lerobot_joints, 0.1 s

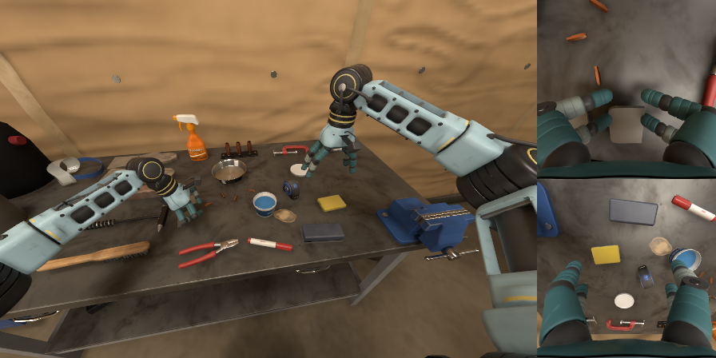R joints 100 46 -81 84 -85 107 129, 522 -251 202, 0 0 -100, 0 100 0, 112, tips 19 -66 131, 19 66 131, -19 66 131, -19 -66 131. L joints 72 41 -73 78 91 -76 44, 570 163 26, 7 -37 -93, -98 -19 0, 30, tips 19 23 109, 19 -23 109, -19 -26 110, -19 26 110. Torso joints 705. Camera 138 -14 514, 75 -12 -65, -16 -99 0
{"right_j1.pos": 99.8, "right_j2.pos": 45.9, "right_j3.pos": -80.7, "right_j4.pos": 84.0, "right_j5.pos": -84.7, "right_j6.pos": 106.9, "right_j7.pos": 129.4, "right_grip.pos": 100, "right_thumb_x.pos": 18.6, "right_thumb_y.pos": -65.8, "right_thumb_z.pos": 131.2, "right_index_x.pos": 18.6, "right_index_y.pos": 65.7, "right_index_z.pos": 131.2, "right_middle_x.pos": -18.6, "right_middle_y.pos": 65.7, "right_middle_z.pos": 131.2, "right_ring_x.pos": -18.6, "right_ring_y.pos": -65.7, "right_ring_z.pos": 131.2, "left_j1.pos": 71.6, "left_j2.pos": 40.9, "left_j3.pos": -73.0, "left_j4.pos": 78.0, "left_j5.pos": 91.1, "left_j6.pos": -76.1, "left_j7.pos": 43.9, "left_grip.pos": 27, "left_thumb_x.pos": 18.6, "left_thumb_y.pos": 23.4, "left_thumb_z.pos": 109.5, "left_index_x.pos": 18.6, "left_index_y.pos": -22.9, "left_index_z.pos": 108.9, "left_middle_x.pos": -18.6, "left_middle_y.pos": -25.8, "left_middle_z.pos": 110.1, "left_ring_x.pos": -18.6, "left_ring_y.pos": 26.0, "left_ring_z.pos": 110.2, "t1.pos": 704.8}

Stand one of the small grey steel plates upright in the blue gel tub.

{"right_j1.pos": 99.8, "right_j2.pos": 45.9, "right_j3.pos": -80.7, "right_j4.pos": 84.0, "right_j5.pos": -84.7, "right_j6.pos": 106.8, "right_j7.pos": 129.4, "right_grip.pos": 100, "right_thumb_x.pos": 18.6, "right_thumb_y.pos": -65.8, "right_thumb_z.pos": 131.2, "right_index_x.pos": 18.6, "right_index_y.pos": 65.7, "right_index_z.pos": 131.2, "right_middle_x.pos": -18.6, "right_middle_y.pos": 65.7, "right_middle_z.pos": 131.2, "right_ring_x.pos": -18.6, "right_ring_y.pos": -65.7, "right_ring_z.pos": 131.2, "left_j1.pos": 65.9, "left_j2.pos": 46.9, "left_j3.pos": -66.3, "left_j4.pos": 79.8, "left_j5.pos": 100.5, "left_j6.pos": -70.6, "left_j7.pos": 35.6, "left_grip.pos": 27, "left_thumb_x.pos": 18.6, "left_thumb_y.pos": 23.7, "left_thumb_z.pos": 109.3, "left_index_x.pos": 18.6, "left_index_y.pos": -23.3, "left_index_z.pos": 108.8, "left_middle_x.pos": -18.6, "left_middle_y.pos": -13.4, "left_middle_z.pos": 103.2, "left_ring_x.pos": -18.6, "left_ring_y.pos": 13.5, "left_ring_z.pos": 103.2, "t1.pos": 704.8}
